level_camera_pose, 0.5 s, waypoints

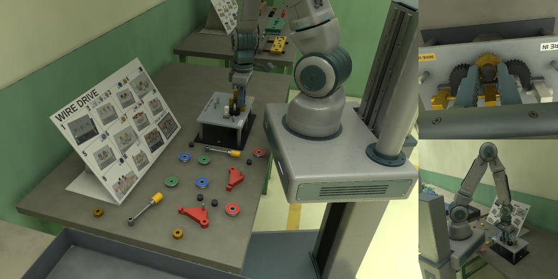R 108 554 1003, 0 100 0, -31 0 -95, 22. Base. Camera 677, -1 58 81, 100 1 0
R527639501500600500469500405022 B500500500

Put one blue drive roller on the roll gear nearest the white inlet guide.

R525631499500600500472500404021
